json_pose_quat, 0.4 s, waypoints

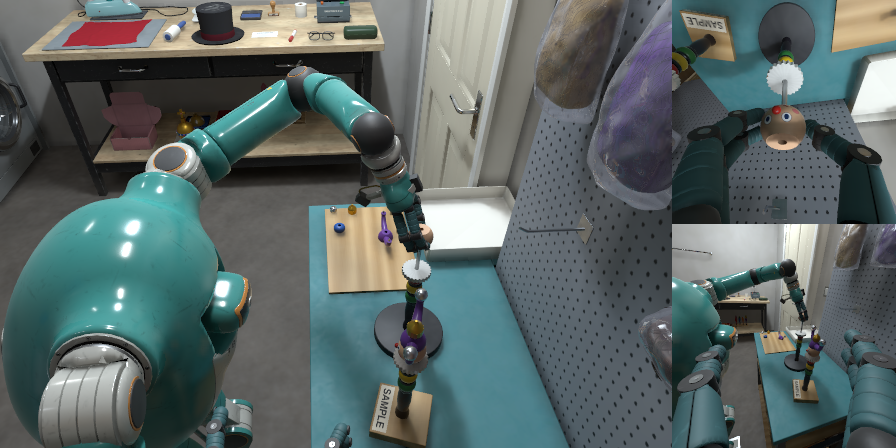R 266 -306 410, 32 95 -7, 94 -31 13, 126, tips 0 -75 146, 12 74 147, -12 74 147. L 519 114 312, 42 -11 -90, 25 97 0, 41, tips 0 30 145, 12 -28 146, -12 -28 146. Base. Camera 323 -564 934, 4 76 -65, 100 -6 -1
{"right": {"position": [0.266, -0.306, 0.410], "rotation": [0.361, -0.566, -0.465, -0.577], "gripper": 0.126, "thumb": [0.000, -0.075, 0.146], "index": [0.012, 0.074, 0.147], "middle": [-0.012, 0.074, 0.147]}, "left": {"position": [0.519, 0.114, 0.312], "rotation": [0.219, 0.124, 0.967, -0.030], "gripper": 0.041, "thumb": [0.000, 0.030, 0.145], "index": [0.012, -0.028, 0.146], "middle": [-0.012, -0.028, 0.146]}, "base": [0.000, 0.000, 0.000]}

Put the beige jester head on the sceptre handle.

{"right": {"position": [0.266, -0.306, 0.411], "rotation": [0.360, -0.566, -0.463, -0.579]}, "left": {"position": [0.519, 0.113, 0.276], "rotation": [0.219, 0.128, 0.967, -0.031], "gripper": 0.026, "thumb": [0.000, 0.019, 0.142], "index": [0.012, -0.020, 0.144], "middle": [-0.012, -0.020, 0.144]}}
